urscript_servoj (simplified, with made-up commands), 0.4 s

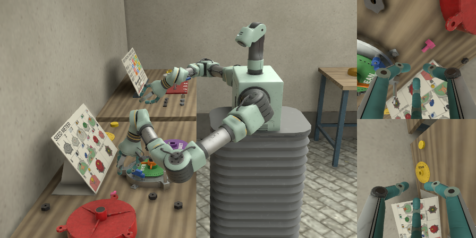R joints 80 66 -79 130 65 -100 -39, 556 -354 236, 79 -21 -57, -35 61 -71, 38, tips 0 -27 147, 23 14 146, -23 13 146. L joints 62 35 -57 105 95 -120 -13, 572 190 111, 36 -2 -93, 31 95 10, 32, tips 0 25 146, 20 -11 146, -20 -12 146. Torso joints 375. Base. Camera 255 1487 844, 6 -93 -37, -100 -5 -3
right: servoj([1.3977, 1.1497, -1.3791, 2.2651, 1.1301, -1.7431, -0.6825])
right: rq_move(187)
right: set_thumb([0.000, -0.027, 0.147])
right: set_index([0.023, 0.014, 0.146])
right: set_middle([-0.023, 0.013, 0.146])
left: servoj([1.0845, 0.6170, -0.9972, 1.8259, 1.6508, -2.1030, -0.2221])
left: rq_move(198)
left: set_thumb([0.000, 0.025, 0.146])
left: set_index([0.020, -0.011, 0.146])
left: set_middle([-0.020, -0.012, 0.146])
set_torso([0.375])
set_base([0.000, 0.000, 0.0000])

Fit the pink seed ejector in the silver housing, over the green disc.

right: rq_move(188)
right: set_thumb([0.000, -0.027, 0.146])
left: servoj([1.1986, 0.5482, -1.0268, 1.3417, 1.8890, -2.1841, -0.3107])
left: rq_move(194)
left: set_thumb([0.000, 0.025, 0.147])
left: set_index([0.022, -0.012, 0.147])
left: set_middle([-0.022, -0.013, 0.147])
set_base([0.000, 0.000, -0.0001])
